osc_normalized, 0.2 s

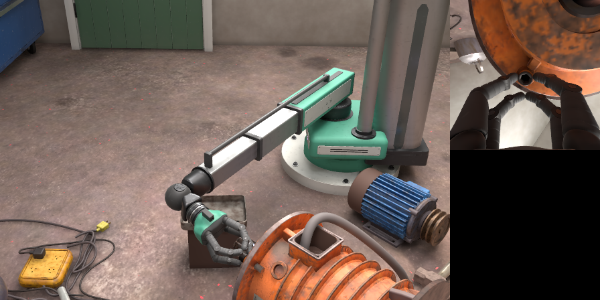R 376 914 299, -72 68 -17, -69 -67 26, 23, tips 19 -18 146, 18 21 145, -18 7 143, -18 -8 143. Camera 349 1907 1184, 6 -86 -51, -100 -6 -1

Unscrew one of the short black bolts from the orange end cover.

[0.000, 0.000, 0.000, 0.000, 0.000, 0.000, 0.50, 0.000, -0.016, 0.006, 0.000, 0.017, 0.005, 0.000, 0.064, 0.016, 0.000, -0.057, 0.016]
